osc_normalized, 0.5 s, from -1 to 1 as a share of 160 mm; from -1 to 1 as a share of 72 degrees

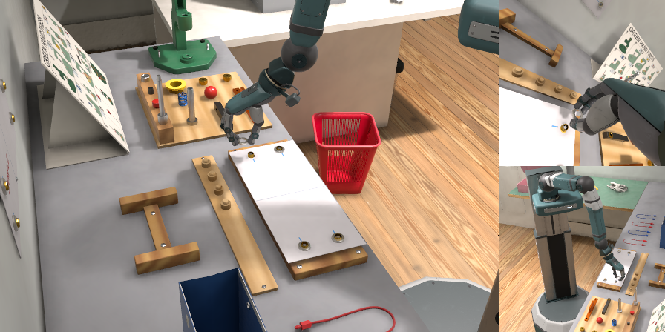R 527 290 57, 1 1 -100, 86 50 1, 18, tips 15 30 125, 24 64 125, 6 64 125. Base. Camera -135 1216 811, 46 -66 -59, -82 -57 0

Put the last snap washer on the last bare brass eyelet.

[-0.075, -0.058, -0.034, -0.002, 0.003, 0.000, 0.92, 0.000, 0.000, 0.000, 0.000, 0.000, 0.000, 0.000, 0.000, 0.000, 0.000, 0.000, 0.000]
